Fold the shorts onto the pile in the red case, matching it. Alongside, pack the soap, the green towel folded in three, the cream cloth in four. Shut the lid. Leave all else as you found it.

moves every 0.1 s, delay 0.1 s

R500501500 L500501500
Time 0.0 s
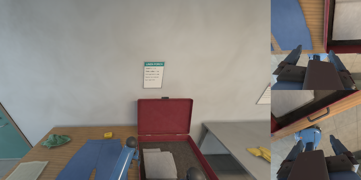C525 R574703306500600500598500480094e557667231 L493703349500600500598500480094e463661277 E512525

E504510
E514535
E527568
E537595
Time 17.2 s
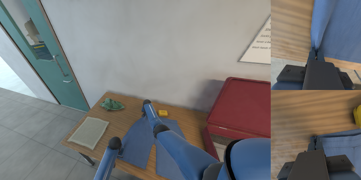C538 R529708405506597522596501472007e539634315 L469709307500600501596500472010e447661231 E488538

R503500499501500500500 L501495499501500499500
R504496499502500501500 L503486499503500499500
R504492499502500501500 L504480499504500499500
R504489499503500501500 L505477499505501498500
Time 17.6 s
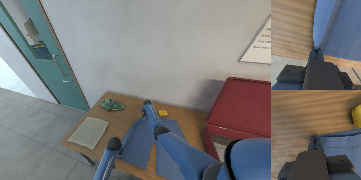C538 R530706404505597524596502472006e540637312 L470704306501600505596500472006e446661229 E488538

R504488498504500502500 L506475498505501498500
R504487498504500502500 L507474498506500498500
R505486498504500502500 L508472498507500498500
R505486498504499503500 L510471498507500498500
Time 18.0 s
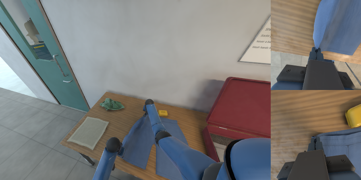C538 R532700403502596529596507472006e543642307 L473692306504599514596500471007e445661227 E488538

R506485498505499503500 L512470498508500497500
R508485497505500503500 L514470497509500497500
R508485497505500503500 L516471496509500498500
R508486497505499503500 L516473495508500497500
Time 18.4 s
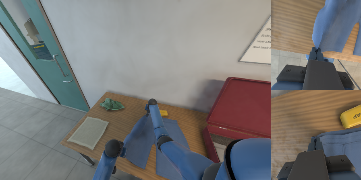C538 R535693402497593536596514474006e545646301 L479678305508596527596500471007e445661226 E488538

R508488497505499503500 L516475495508500497500
R508489498505500503500 L517478495507500498500
R508491497504500502500 L517481496507500498500
R509491497504500502500 L517482496506500498500
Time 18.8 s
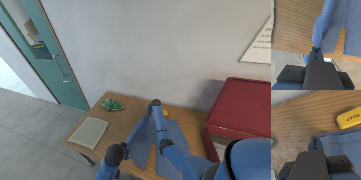C538 R538688401493590542595519476006e548649297 L486668303511592538596500471007e445661226 E488538

R509492497504500502500 L517484495506500498500
R508493498503499502500 L515487496505500498500
R505497499502500501500 L509492497503500498500
hold
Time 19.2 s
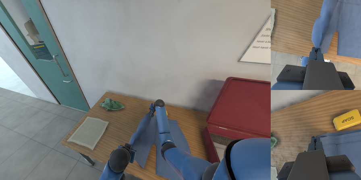C538 R542685400490588546595523477006e549650294 L492662301513589544596500472007e446661228 E488538

hold
hold
hold
hold
hold
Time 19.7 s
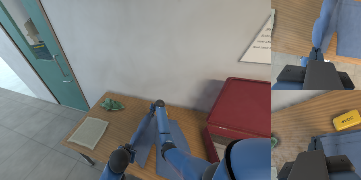C538 R542685400490588546595523477006e549650294 L492662301514589544596499471007e446661228 E488538

hold
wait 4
B498496500
B494489500
B488480500
